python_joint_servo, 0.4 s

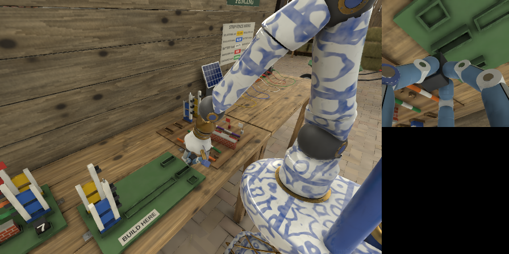R joints -72 14 -40 137 -9 17 15, 392 175 949, 34 0 -94, 83 47 30, 11, tips 0 -17 146, 4 3 145, -16 11 146. Torso joints 554. Base. Camera 37 543 1407, 59 -61 -53, -72 -69 0
arm.servo_j([-1.260, 0.236, -0.694, 2.385, -0.156, 0.293, 0.259])
arm.gripper.move(0.011)
arm.move_thumb(0.000, -0.017, 0.146)
arm.move_index(0.004, 0.003, 0.145)
arm.move_middle(-0.016, 0.011, 0.146)
torso.move(0.554)
base.move(0.000, 0.000, 0.000)

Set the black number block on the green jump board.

arm.servo_j([-1.327, 0.274, -0.690, 2.427, -0.177, 0.228, 0.315])
arm.gripper.move(0.000)
arm.move_thumb(0.000, -0.011, 0.144)
arm.move_index(0.001, 0.000, 0.143)
arm.move_middle(-0.011, 0.005, 0.143)
